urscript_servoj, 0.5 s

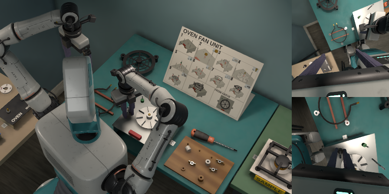R joints 130 -4 -107 92 131 -73 7, 337 87 951, 0 0 -100, 97 -22 0, 22. L joints 13 141 30 105 -26 107 -146, 249 277 1184, 0 0 -100, 0 -100 0, 128. Torso joints 268. Base. Camera -348 -733 2419, 43 45 -79, 73 -69 1
servoj([2.2657, -0.0702, -1.8676, 1.6116, 2.2858, -1.2742, 0.1160]) # right
rq_move(212) # right
servoj([0.2264, 2.4604, 0.5273, 1.8254, -0.4519, 1.8705, -2.5440]) # left
rq_move(0) # left
set_torso([0.268])
set_base([0.000, 0.000, 0.0000])

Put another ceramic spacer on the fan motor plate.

servoj([2.2908, -0.0521, -1.8232, 1.5752, 2.3110, -1.3462, 0.0981]) # right
rq_move(194) # right
set_base([0.000, 0.000, 0.0002])
